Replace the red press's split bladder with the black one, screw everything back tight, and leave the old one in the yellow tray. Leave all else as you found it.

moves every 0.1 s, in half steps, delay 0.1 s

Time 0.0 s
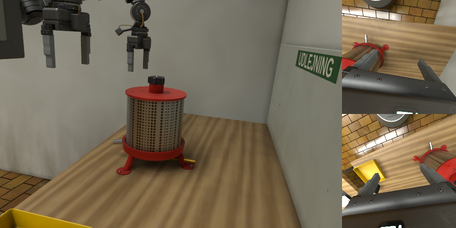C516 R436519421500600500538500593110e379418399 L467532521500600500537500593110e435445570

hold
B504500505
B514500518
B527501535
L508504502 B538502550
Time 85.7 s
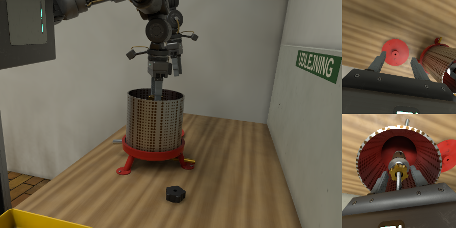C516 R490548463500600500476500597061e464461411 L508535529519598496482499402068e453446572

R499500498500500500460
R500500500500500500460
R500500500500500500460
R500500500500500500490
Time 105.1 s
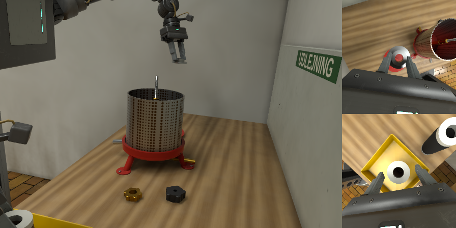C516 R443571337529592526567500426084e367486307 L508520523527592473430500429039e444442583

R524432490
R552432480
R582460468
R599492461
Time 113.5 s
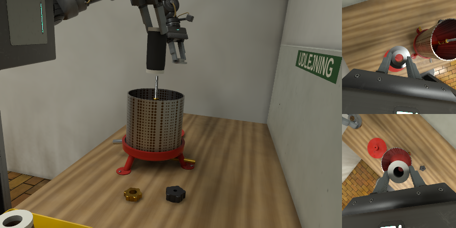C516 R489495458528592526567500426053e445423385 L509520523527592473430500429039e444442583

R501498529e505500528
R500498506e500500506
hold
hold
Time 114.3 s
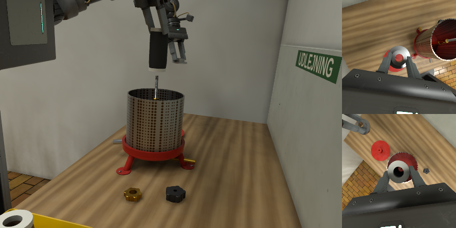C516 R490495464529592526567500426053e446423388 L508520523527592473430500429039e444442583

R499534496
R499538498
R500552500
R498566501
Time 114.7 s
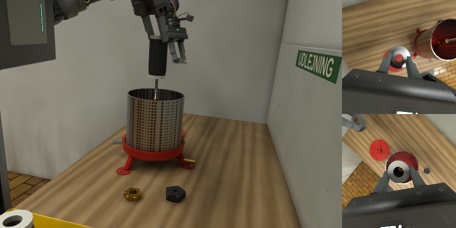C516 R490503463529592526567500426054e450428388 L508520523527592473430500429039e444442583

R498568501
R499564498
R499554498e518528502
R497546499500500500507e514524504
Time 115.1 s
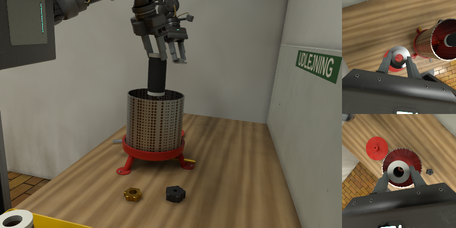C516 R490517463529592526567500426055e454436388 L508520523527592473430500429039e444442583

R498544501e513524502
R498544501e513528502
R500544500e513528502
R499550498e516534503
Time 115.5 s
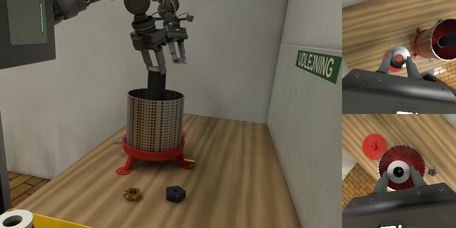C516 R490527463529592526567500426056e457442389 L508520523527592473430500429039e444443583

R497564499500500500507e518544504
R498578501e521554506
R498588501e522560508
R500584500e519558506
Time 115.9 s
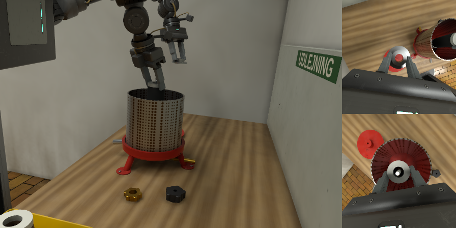C516 R489540463529592526567500426056e460449390 L508520523527592473430500429039e444443583

R499572498e515552506
R497552499e509540503
R497538499e507530502
R498528501e505522503
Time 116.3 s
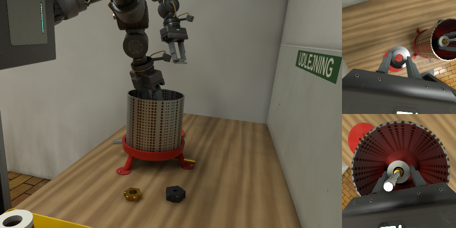C516 R490556463529592526567500426056e464462392 L509520523527592473430500429039e444442583

R498516501e503512501
Re501504502
hold
R499500498500500500500
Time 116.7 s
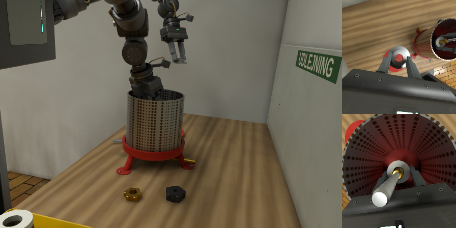C516 R489559464529592526567500426056e464463392 L508520523527592473430500429039e444442583

hold
hold
R500502500500500500518
hold
hold
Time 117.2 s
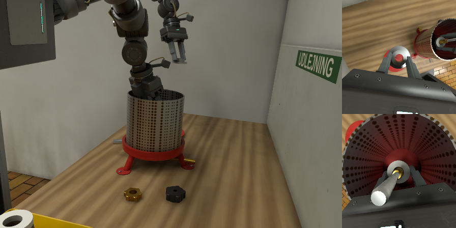C516 R489559463529592526567500426058e464464392 L508520523527592473430500429039e444442583

hold
R500496500
R499476498
R499452498
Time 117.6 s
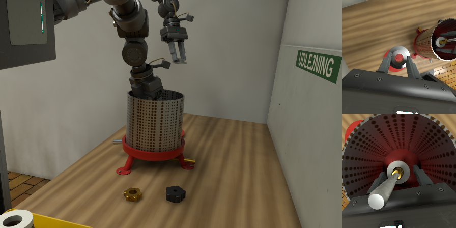C516 R490559463529592526567500426074e464462392 L508520523527592473430500429039e444442583

R500428500
R498414501 L497498497
R498410501e479430494 L492498477
R500408500 L485500455
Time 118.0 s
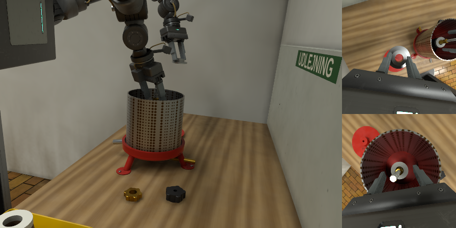C516 R489543463529592526567500426074e461450390 L508520523527592473430500429039e445442583

R500410500 L477500432
R498414494 L471502415
R495432468497494503500 L470500405e525484441
R490456440496486506500 L469502403
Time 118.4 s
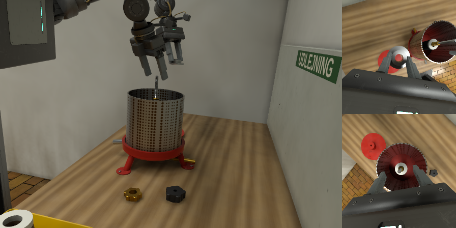C516 R489524463529592526568500426074e455438386 L503520507527592473430500429039e450440573

R486488414494482506500 L469500403
R483512398494480506500e476502417 L469502401
R482530396492478507500e477510419 L470502405
R483538398490476508500e477516425 L470502405
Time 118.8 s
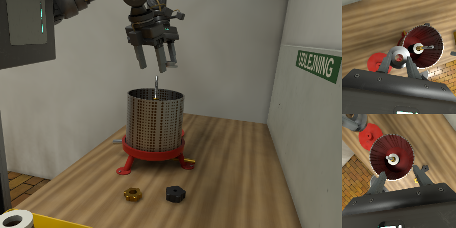C516 R486523444521594525577500436074e450438369 L497521487528592473430500429039e455438558

R482546403490474508500 L469502409
R483554406488474508500 L471500415
R486566414487474506500 L478500434
R487576424487472506500 L484500453
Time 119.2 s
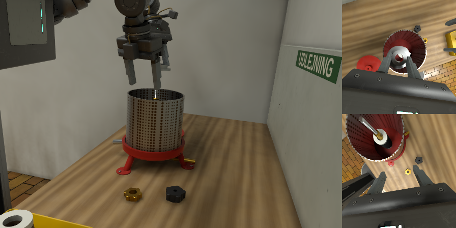C516 R483532426513597522586500450074e448443359 L492521470528592473430500429039e458437545

R489586436487472506500 L492500477
R491592448487472504500e516544499
R493598460487474504500e524552509
R495600472486474503500e527568510
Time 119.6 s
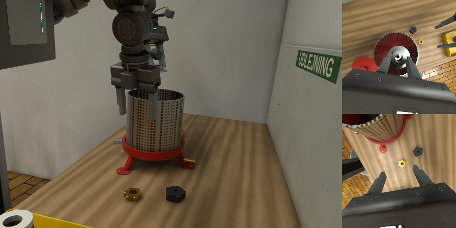C516 R481552410504599514596500471074e450455355 L490521463527592473430500429039e459437540

R497606480488476502500e529578518
R498606488490478501500e528574526
R501602496490480501500e525584525 Le497492497
R498598501489480499500e522584528
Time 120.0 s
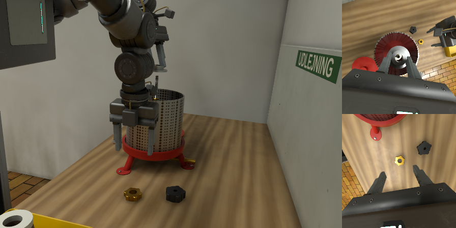C516 R480575407500600506599501488074e456472360 L490522463527592473430500429039e458437539

R501576502491484499500e516570522
R500556500494488500500e506556513 Le500502500
R500526500e501532504
hold
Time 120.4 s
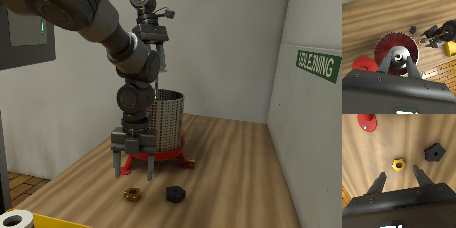C516 R481590407499600500600501498074e458484363 L490521464527592473430500429039e458437539

R500500500
hold
R500502500500496500500 L500500500
R498516501500476500500 L500512500
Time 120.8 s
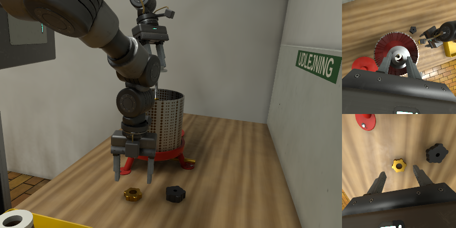C516 R481590407500600500600500499074e458484363 L490521464527592473430500429039e458437539

R498534501499452498500e499524503 L498524501
R500544500499440498500e499534504 L498534501
R500544500500442500500e501532508 L500540500
R500536500500464500500 L500554500
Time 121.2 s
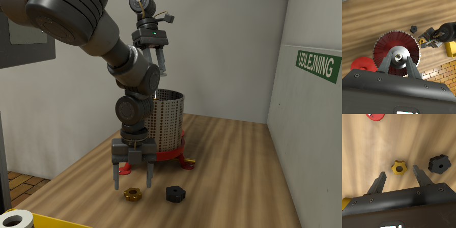C516 R480597407500600500595500532074e458490365 L490527464527592473430500429039e460441539

R498528501 L500566500
R498516501500498500500 L498568501
L500556500
R500500500 L500542500
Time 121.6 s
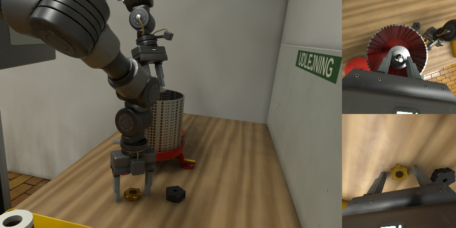C516 R480602407500600500591500543074e458492366 L490540464527592473430500429039e464451537

L498534501
L498530501
L498530501
L500530500
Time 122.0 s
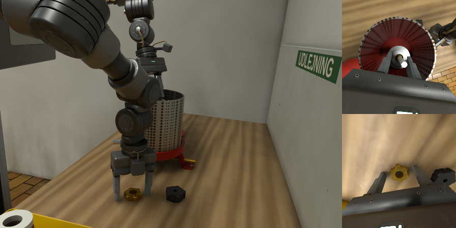C516 R480602407500600500591500542074e458492366 L490548464527592473430500429039e466456537

L500528500
L500516500
L498504501
hold
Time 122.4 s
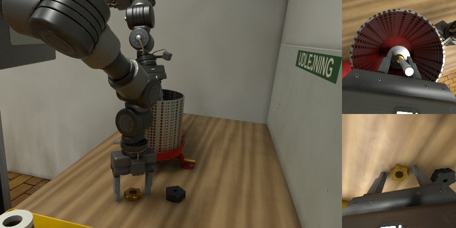C516 R480602407500600500591500542074e458492366 L490553464528592473430500429039e466459536

hold
R500500500500500500460 L500502500502500499533
R500500500500500500460
R500500500500500500460
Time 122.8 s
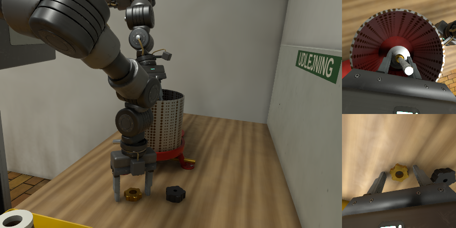C516 R480602407500600500591500542064e458492366 L490553464528592473430500429040e466459536

R500500500500500500460 L500500500
R500500500500500500460
R500500500500500500490
R500494500500500500490 L500494500e497490499
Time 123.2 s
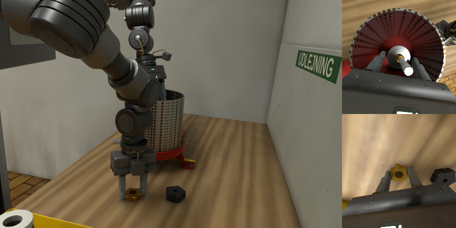C516 R480602407500600500591500542044e458492366 L490553464528592473430501429072e466459536

R500472500500500500490 L500472500e494474500
R501444502 L500446500e489458506
R501414502500502500500 L498418501e482442510
R498394501500506500500 L496404501e477432512
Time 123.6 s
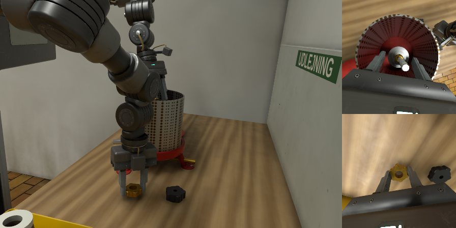C516 R480595407500600500591500542044e458485364 L490545464528592473430501429072e464451537

R498384501500506500500 L498398501e472430511
R500386500500506500500 L499402504500498500500e471434514
R501386502500506500500 L504422530501494504500
R499384504501506502500 L506452563504488505500
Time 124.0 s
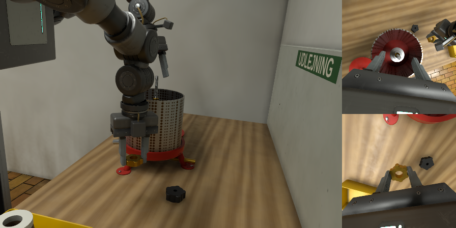C516 R480571407501600500592499538044e456469360 L490525464528592473431501428072e458437541

R503386514501508502500 L508486592506482506500
R506388523500508500500 L509510609507480508500
R506394536498508501500 L510520613507478508500
R508400548498508501500e494418546 L510524613505478509500e485508568
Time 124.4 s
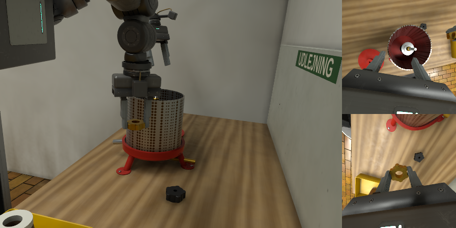C516 R481547410501600501594499533044e453454361 L491522484526595481440500420072e455437555

R512408566500508500500e499418566 L510530611506478511500
R514420580500510500500e504436575 L509536609508476510500
R517438594500510500500e511458583 L508548605508474510500
R517454600500508500500e514474590 L509558596506474513500
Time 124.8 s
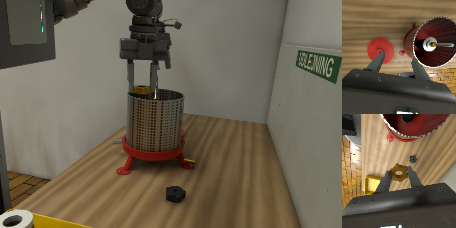C516 R483529424500600500596500526044e454440376 L493529507522597489455500411072e453441567

R519470606500508500500e515482601 L508572586506472513500
R520482609500508500500e507478609 L507580576504472513500
R518490610502506499500e505486610 L504592562504474513500
R516496604502506499500e505502602 L502598550504474511500
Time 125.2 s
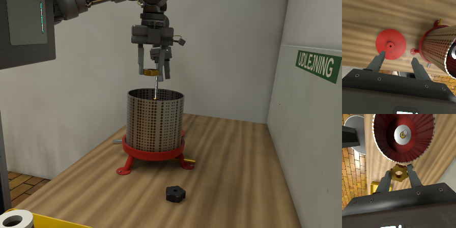C516 R487523447500600500598500521044e456436399 L495545525514599496474500404072e455451573

R513500582 L501604535504474511500
R511502558500504500500 L501606523502476512500
R506500530 L501606510501478510500
L499600504501480510500
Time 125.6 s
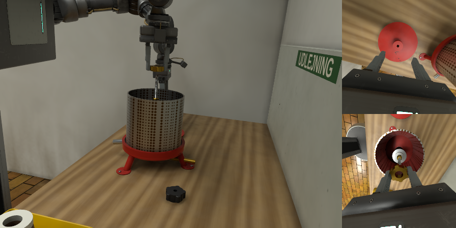C516 R490524463500600500598500518044e456438413 L495567532505600499491500400072e459467572

L498580501501484508500
L499556498501488504500
L499528498
hold
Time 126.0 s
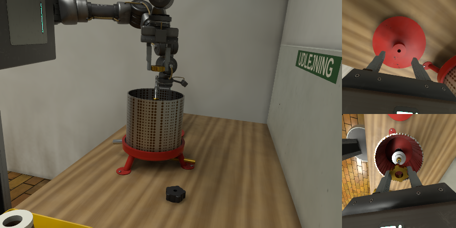C516 R490523463500600500598500518044e456438413 L495583532500600501502501400072e462477568

L500500500
hold
R500502500
R500512500
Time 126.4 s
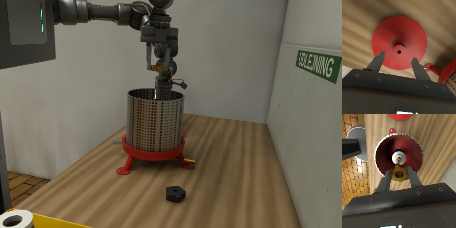C516 R490523463500600500598500518044e456438413 L495583532500600501502501400072e462477568

R499524498
R499532498
R500540500
R500554500
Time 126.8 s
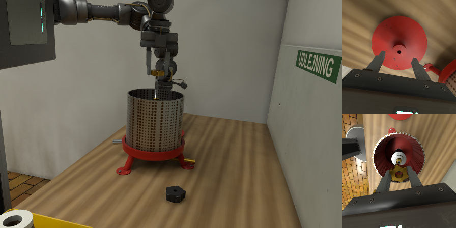C516 R490529463500600500598500518044e458442413 L495583532500600501502501400072e462477568

R500566500
R500566500
R499558498
R498546501
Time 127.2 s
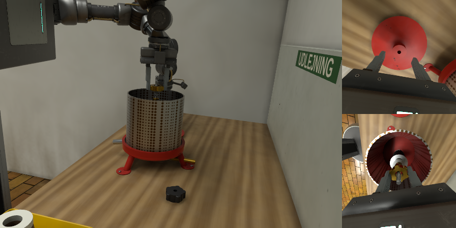C516 R490542463500600500598500518044e461451413 L495583532500600501502501400072e462477568

R498532501502506499500
R500516500500544500500
R499504498500586500500
R501502497500608500500
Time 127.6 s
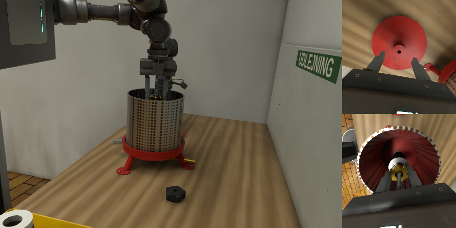C516 R490548463500600500600500497044e463456412 L495583532500600501502501400072e462477568

R501502497500614500500e506520492
R501502497500612500500e502508499
R501502497500612500500e500500500
R501502497500612500500e501502502
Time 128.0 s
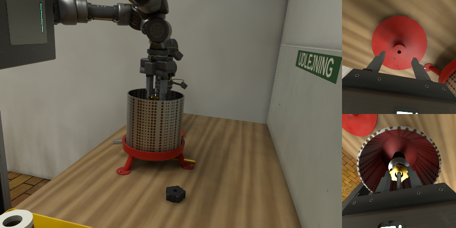C516 R490548463500600500567500425044e463458411 L495583532500600501502501400072e462477568

R501502497500614500500e499498504
R499502498500612500500
R499502498500610500500e500500500
R499502498501612502500e499496504
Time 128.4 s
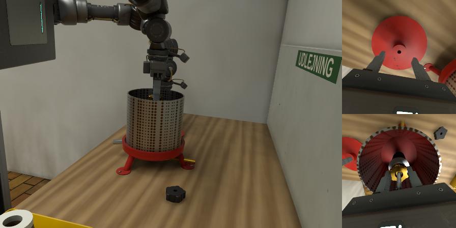C516 R490548463500600500490500400044e463459412 L495583532500600501502501400072e462477568

R499502498501612502500e499496504
R499502498501612502500e500500500
R499502498501612502500e501504497
R499502498501612502500e501504497
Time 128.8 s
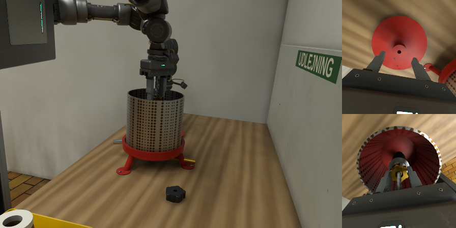C516 R490548463500600499421500438044e463458412 L495583532500600501502501400072e462477568

R499502498501614502500e501504497
R499502498500612500500e499500498
R499502498502612499500e501502496
R499502498502612499500e501500496
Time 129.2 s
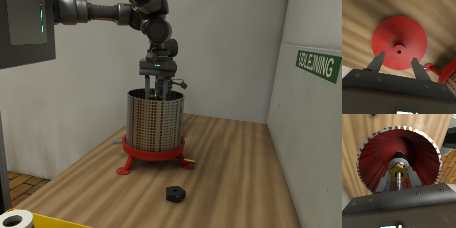C516 R490548463500600499401500515044e463458412 L495583532500600501502501400072e462477568

R499502498502612499500e503504495
R499502498502612499500e503506495
R500502500502604499500
R499502498502566499500e503508495
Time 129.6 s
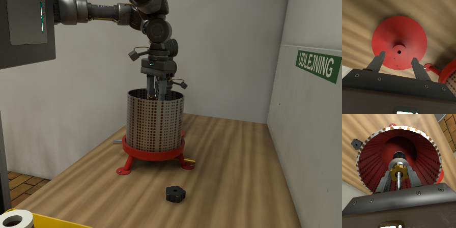C516 R490548463500600500443500582044e464460411 L495583532500600501502501400072e462477568

R499502498502526499500
hold
hold
R499502498502500499517
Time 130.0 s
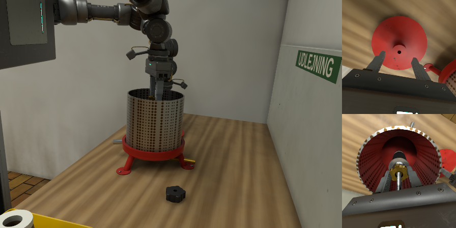C516 R489548463500600500461500592044e464460411 L495583532500600501502501400072e462477568

hold
hold
hold
R501498502500492500500
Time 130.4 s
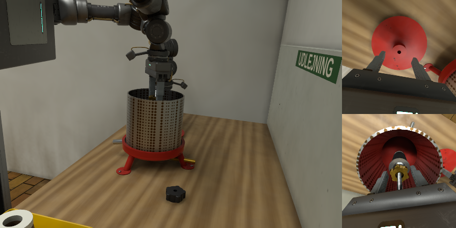C516 R489549463500600500461500592061e464460411 L495583532500600501502501400072e462477568

R501498502500454500500
R500500500500414500500
R500500500500394500500
R499500498500390500500e491470511
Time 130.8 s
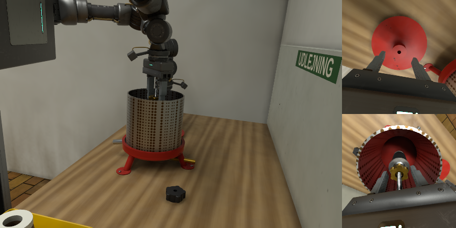C516 R490549463499600500427500569061e463457412 L495583532500600501502501400072e462477568

R500498500500390500500
R498498501500390500500
R498500501500390500500
R500500500500390500500e488470515
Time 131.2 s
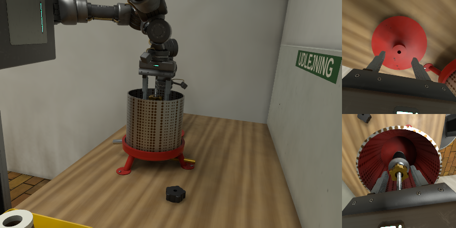C516 R489549463499600500400499495061e461451415 L495583532500600501502501400072e462477568

R500500500502390499500
R500498500502390499500e494484506
R499498498500390500500
R500498500499390498500e498496501
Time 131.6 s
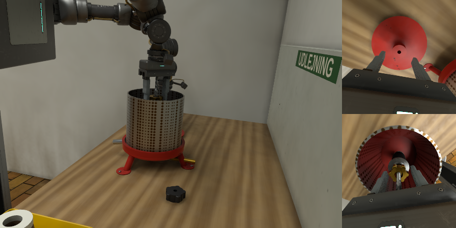C516 R490549463500600500435500424061e459447417 L495583532500600501502501400072e462477568

R500500500499390498500e501504497
R500502500500390500500e501504497
R500500500500390500500e499500498
R500498500500390500500e499498498
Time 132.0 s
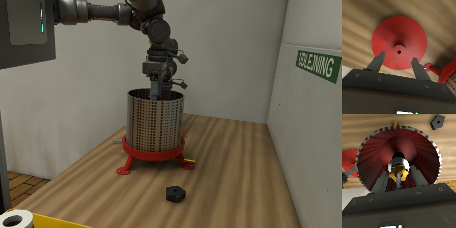C516 R490549463500600499499499400061e459447417 L495583532500600501502501400072e462477568

R500498500500390500500e499498498
R500498500500390500500e499498498
R500500500500388500500e501502497
R500500500500390500500
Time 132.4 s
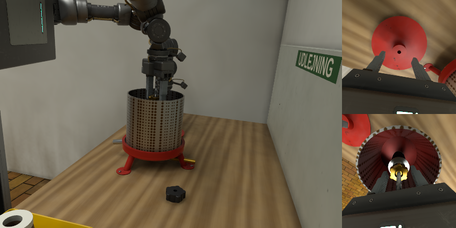C516 R490548463500600500578499438061e459447417 L495583532500600501502501400072e462477568

R500500500500390500500e501502497
R497500499500390500500
R499500498500390500500e501502497
R500498500500390500500e501504497
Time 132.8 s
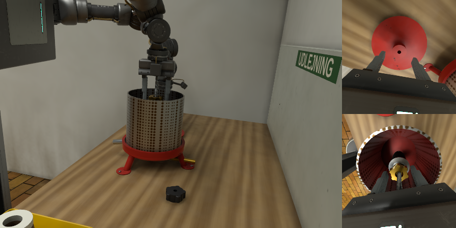C516 R490548463500600500599500513061e459447417 L495583532500600501502501400072e462477568

R500500500500390500500
R500500500500396500500
R500498500500434500500
R500498500500476500500
